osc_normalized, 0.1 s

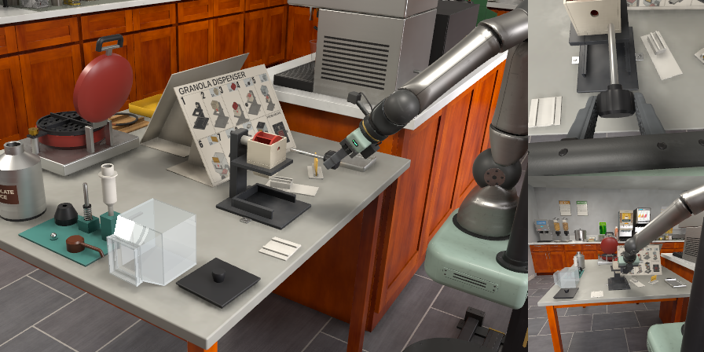R 374 266 174, 67 1 -74, 3 -100 1, 43. Base. Camera -173 1479 709, 48 -78 -41, -84 -54 4

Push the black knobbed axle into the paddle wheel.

[0.015, 0.046, 0.007, 0.002, 0.007, -0.011, 0.40, 0.000, 0.000, 0.000]
